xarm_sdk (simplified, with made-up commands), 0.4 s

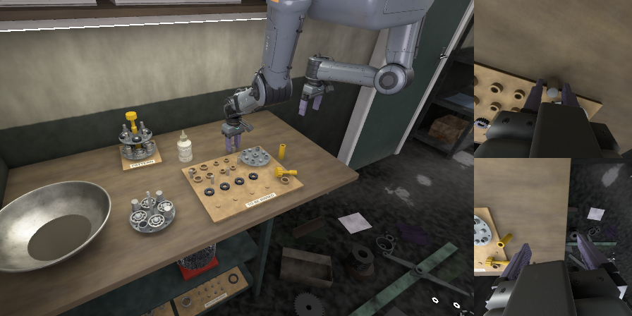R 274 -281 1001, 0 0 -100, 0 -100 0, 94. L 404 69 860, 0 0 -100, 1 -100 0, 39. Base. Camera -345 695 1519, 60 -53 -60, -63 -77 4
right.set_servo_cartesian([273.6, -281.0, 1001.2, -180.0, 0.0, 0.0])
right.set_gripper_position(850)
left.set_servo_cartesian([404.2, 69.3, 859.6, -180.0, 0.1, 0.5])
left.set_gripper_position(352)
base.move(0.0, 0.0, 0.0)

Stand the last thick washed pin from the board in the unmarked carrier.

left.set_servo_cartesian([404.1, 69.3, 859.6, -180.0, 0.1, 0.5])
left.set_gripper_position(0)
base.move(-0.1, 0.0, 0.0)
